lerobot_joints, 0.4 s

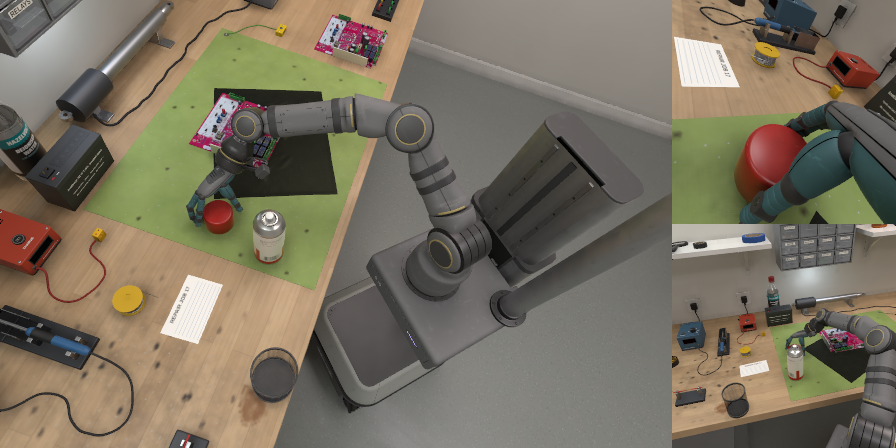R joints 85 52 55 77 -1 51 -40, 473 -306 29, 2 34 -94, 100 -4 1, 81, tips 12 -8 104, 18 86 105, 3 87 106. Torso joints 501. Camera 559 155 822, -35 -37 -86, -87 46 15
{"j1.pos": 85.1, "j2.pos": 51.5, "j3.pos": 55.2, "j4.pos": 76.8, "j5.pos": -1.2, "j6.pos": 51.4, "j7.pos": -39.6, "grip.pos": 100, "thumb_x.pos": 12.5, "thumb_y.pos": -7.9, "thumb_z.pos": 104.0, "index_x.pos": 17.9, "index_y.pos": 86.4, "index_z.pos": 105.2, "middle_x.pos": 3.4, "middle_y.pos": 87.5, "middle_z.pos": 105.5, "t1.pos": 500.5}

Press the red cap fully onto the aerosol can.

{"j1.pos": 85.1, "j2.pos": 51.5, "j3.pos": 55.2, "j4.pos": 76.7, "j5.pos": -1.2, "j6.pos": 51.4, "j7.pos": -39.6, "grip.pos": 81, "thumb_x.pos": 12.7, "thumb_y.pos": 1.8, "thumb_z.pos": 104.5, "index_x.pos": 17.8, "index_y.pos": 78.6, "index_z.pos": 105.5, "middle_x.pos": 3.4, "middle_y.pos": 78.3, "middle_z.pos": 105.8, "t1.pos": 500.5}
